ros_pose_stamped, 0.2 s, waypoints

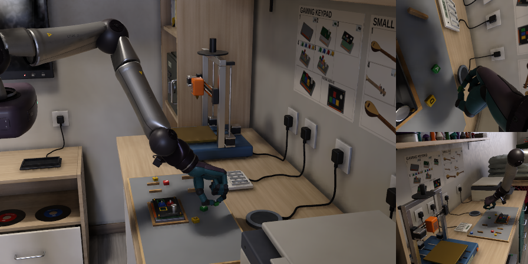R 622 -73 843, 23 -44 -87, 89 46 0, 4, tips 18 33 106, 18 59 108, 7 44 66, -10 41 58, -21 40 53. Base. Camera 312 -1215 1441, 21 93 -31, 98 -22 0
pose: {position: {x: 0.6222, y: -0.0726, z: 0.8426}, orientation: {x: 0.504, y: 0.824, z: -0.134, w: 0.220}}
gripper: {position: 0.0037}
thumb: {thumb_x: 0.0179, thumb_y: 0.0328, thumb_z: 0.1063}
index: {index_x: 0.0181, index_y: 0.0592, index_z: 0.1083}
middle: {middle_x: 0.0067, middle_y: 0.0439, middle_z: 0.0658}
ring: {ring_x: -0.0099, ring_y: 0.0408, ring_z: 0.0584}
little: {little_x: -0.0213, little_y: 0.0395, little_z: 0.0533}
base: {forward: 0.0000, left: 0.0000, turn_left: 0.000}

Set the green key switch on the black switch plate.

pose: {position: {x: 0.5723, y: -0.0326, z: 0.8500}, orientation: {x: 0.567, y: 0.782, z: -0.152, w: 0.209}}
gripper: {position: 0.0000}
thumb: {thumb_x: 0.0180, thumb_y: 0.0377, thumb_z: 0.1033}
index: {index_x: 0.0192, index_y: 0.0526, index_z: 0.1054}
middle: {middle_x: 0.0066, middle_y: 0.0439, middle_z: 0.0635}
ring: {ring_x: -0.0100, ring_y: 0.0412, ring_z: 0.0578}
little: {little_x: -0.0213, little_y: 0.0405, little_z: 0.0518}
base: {forward: 0.0000, left: 0.0001, turn_left: 0.000}
